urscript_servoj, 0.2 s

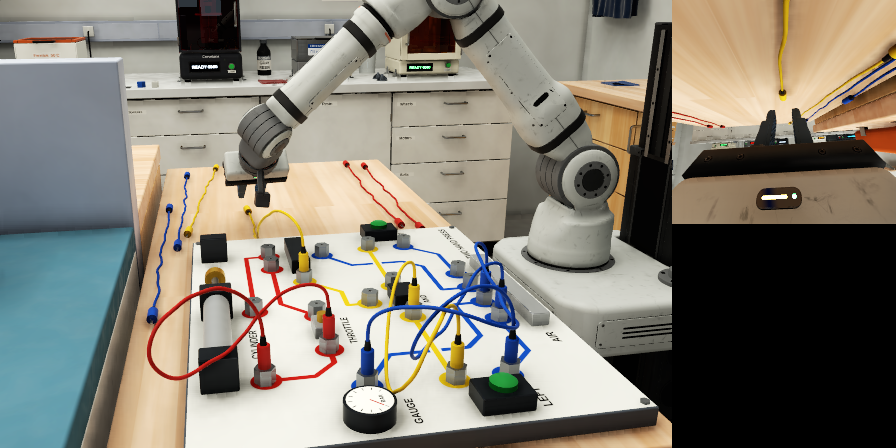R joints 2 33 99 -62 59 -58, 629 -189 60, 9 -76 -64, 99 11 0, 22. Torso joints 393. Base. Camera 701 1074 402, -18 -93 -31, -98 19 0
servoj([0.0364, 0.5820, 1.7313, -1.0860, 1.0251, -1.0157])
rq_move(203)
set_torso([0.393])
set_base([0.000, 0.000, 0.0000])

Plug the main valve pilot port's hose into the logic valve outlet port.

servoj([0.0561, 0.5952, 1.7287, -1.0986, 1.0103, -1.0109])
